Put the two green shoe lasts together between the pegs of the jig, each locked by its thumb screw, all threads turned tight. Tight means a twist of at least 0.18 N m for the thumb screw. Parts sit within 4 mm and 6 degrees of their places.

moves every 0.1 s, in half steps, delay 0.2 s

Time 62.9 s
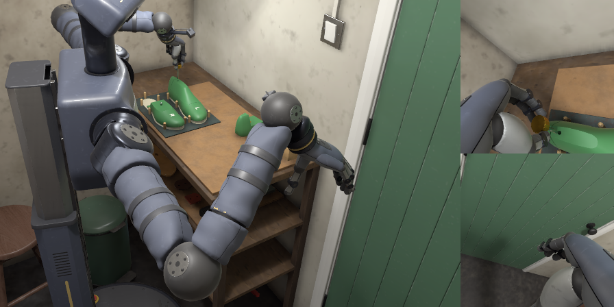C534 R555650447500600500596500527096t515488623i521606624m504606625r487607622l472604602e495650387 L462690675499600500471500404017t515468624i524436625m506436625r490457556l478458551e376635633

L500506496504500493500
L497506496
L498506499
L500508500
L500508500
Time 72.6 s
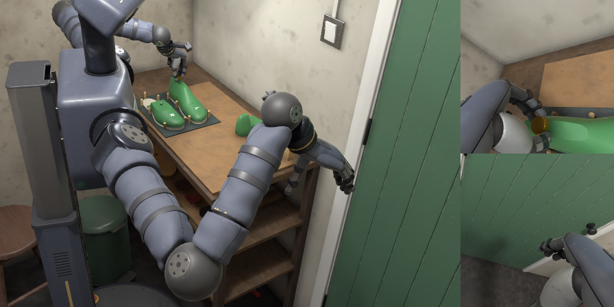C534 R555650447500600500596500527096t515488623i521606624m504606625r487607622l472604602e496650387 L462702675499600499452499412019t516470624i523436625m506436625r491460561l479461555e376630633

L499500502498560499500r499499498l500499498
L499498502499558497500
L498498504501558498500
L499500502500558500500t499487496r500499499l500499499
L502500501500566500500
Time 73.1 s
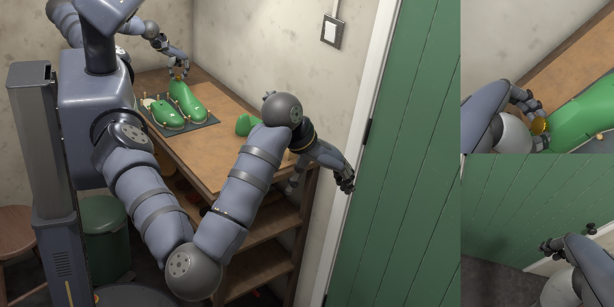C534 R555650447500600500596500527096t515488623i521606624m504606625r487607622l472604602e496650387 L462702675500600500410500456019t516470624i523437625m506436625r490459557l479460552e374628630

L502498501500578500500
L502498501500586500500t498487496r500498499
L502500501500596500500
L502500501500606500500
L502500501499610502500
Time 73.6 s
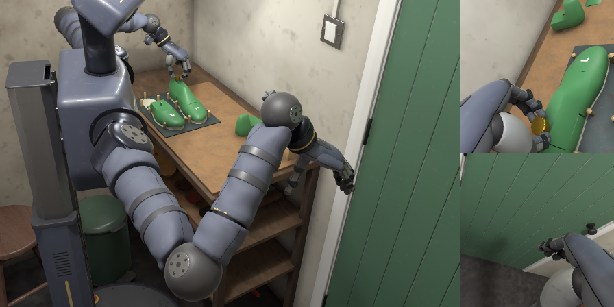C534 R555650447500600500596500527096t515488623i521606624m504606625r487607622l472604602e496650387 L462702676500600500402500521019t516470624i523437625m506436625r490458556l478459551e379638636

L502500501499610502500
L501500498501612503500
L501500498501608503500
L501500498499586502500
L501500498499558502500t499490497i500504499m500505498
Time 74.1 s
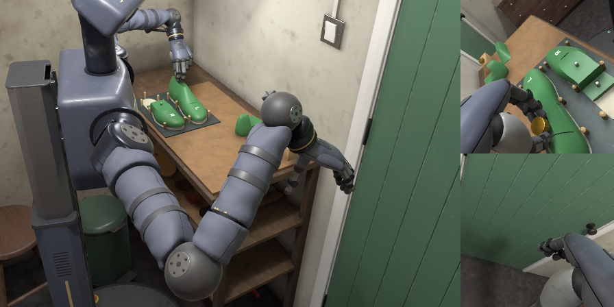C534 R555650447500600500596500527096t515488623i521606624m504606625r487607622l472604602e496650387 L462702676501600500468500595019t516470624i523437625m506436625r490457556l478459551e403643646

L501500498501532503500t499497499i500501499m500502499
L500498500501514503500t500501500i500499500m500499500
L500498500501500503500t500502500i500498500m500498500
L500498500502488501500t500503500i500497500m500497500
L500500500502480501500
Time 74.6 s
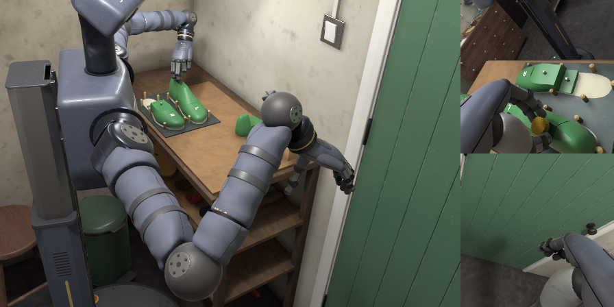C534 R555650447500600500596500527096t515488623i521606624m504606625r487607622l472604602e496650387 L462702676501600499516501599021t516471624i524436625m506436625r490457556l478459551e414644648

L500500500500470500500m500498500
L497500501500438500500
L497500501500404500500
Re499500502 L496500500500390500500e405490475
L496498498500388500500
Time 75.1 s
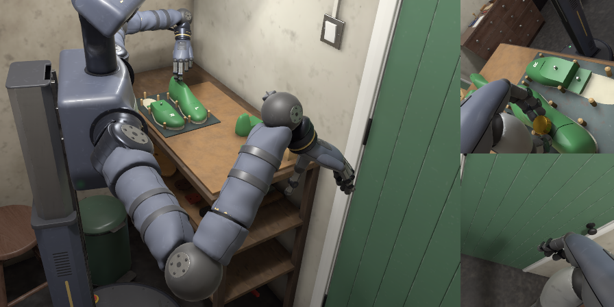C534 R555650447500600500596500527096t515488623i521606624m504606625r487607622l472604602e496650387 L463702676500600500486500599027t516474624i524433625m507432625r490457556l478459551e408643647

L499498497499388497500
L498500499500390500500m500499500r500501501l500501501
L498500499500398500500i500499501r500501502l501502503e422482455
L499500497501406498500r500502506l501502505
L501500498501416498500t499501501
